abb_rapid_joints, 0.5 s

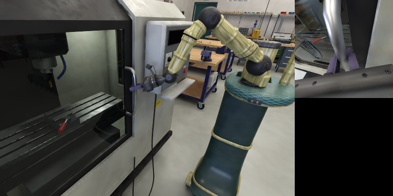R joints 49 52 0 106 25 -44 -9, 447 -551 1093, 34 -84 -43, -93 -37 0, 20. Torso joints 844. Camera 1096 -22 1466, -74 -49 -46, -57 82 4
MoveAbsJ [49.1,52.1,-0.4,106.1,24.5,-44.4,-9.5], vmax, fine, tool0;
g_MoveTo 19.8;
Set_torso [844.3];

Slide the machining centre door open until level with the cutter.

MoveAbsJ [43.1,56.2,-1.6,94.7,35.1,-38.6,-16.8], vmax, fine, tool0;
g_MoveTo 0.0;
